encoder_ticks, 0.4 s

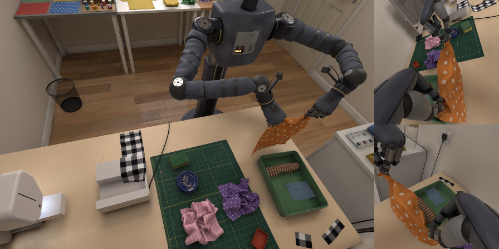R joints 72 35 -70 111 61 -67 57, 517 -10 1036, -12 29 -95, 92 39 0, 0, tips 15 36 125, 17 50 125, 7 45 63, -10 43 56, -22 42 51. L joints 77 56 -72 101 101 -65 -22, 523 184 1038, -8 -3 -100, -44 90 0, 0, tips 12 -39 125, 16 -52 126, 6 -45 62, -10 -43 56, -22 -42 51. Torso joints 728. Base. Camera 874 -573 1677, -54 23 -81, 28 96 8
2863,2451,1252,3316,2737,1284,2693,0,15,36,125,17,50,125,7,45,63,-10,43,56,-22,42,51,2923,2681,1228,3192,3202,1305,1803,0,12,-39,125,16,-52,126,6,-45,62,-10,-43,56,-22,-42,51,728,0,0,2048

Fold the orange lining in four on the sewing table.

2863,2452,1252,3316,2736,1284,2694,0,18,63,114,22,26,113,7,45,63,-10,43,56,-22,42,51,2923,2681,1228,3192,3202,1305,1803,1,16,-54,120,19,-39,121,6,-45,62,-10,-44,56,-21,-41,51,728,0,0,2048
